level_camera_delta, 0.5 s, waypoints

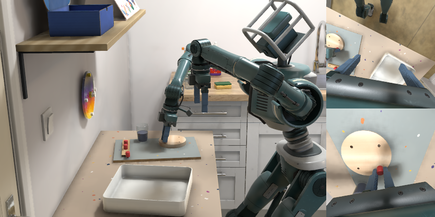R -9 717 1921, -20 98 -5, 20 0 -98, 16. L 127 488 1655, 0 100 0, 15 0 -99, 110. Base. Camera 766, -1 29 96, 100 2 0

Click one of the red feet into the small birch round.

R499510500500500500484 L500500500 B500500500
